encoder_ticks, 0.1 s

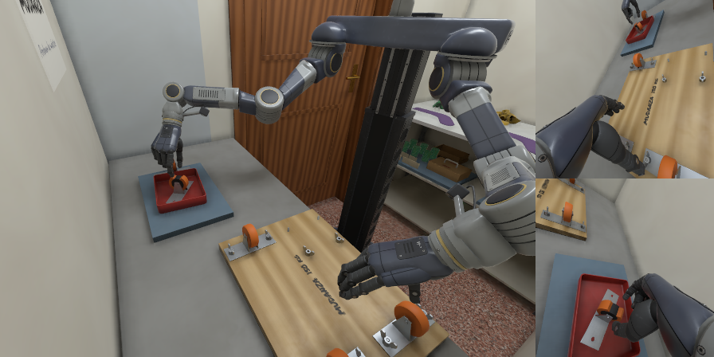R joints 6 69 62 43 -18 -86 -81, 651 -357 115, 1 0 -100, 80 61 1, 28, tips 15 17 125, 15 76 126, 6 43 74, -10 40 66, -22 40 59. L joints 40 67 -48 47 78 -85 -66, 616 307 140, 0 0 -100, -48 88 0, 96, tips 15 12 123, 21 -106 124, 4 -107 125, -13 -107 122, -28 -104 102. Torso joints 593. Base. Camera 956 352 539, -61 -58 -54, -70 71 3
2119,2836,2748,2537,1839,1068,1128,28,15,17,125,15,76,126,6,43,74,-10,40,66,-22,40,59,2503,2806,1500,2584,2933,1082,1299,96,15,12,123,21,-106,124,4,-107,125,-13,-107,122,-28,-104,102,593,0,0,2048

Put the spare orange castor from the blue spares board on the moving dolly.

2109,2828,2750,2598,1829,1077,1187,28,15,16,125,15,77,126,6,43,74,-10,40,66,-22,40,59,2502,2806,1500,2584,2932,1083,1299,96,15,11,123,21,-106,124,4,-107,125,-13,-107,122,-28,-104,102,594,0,0,2048
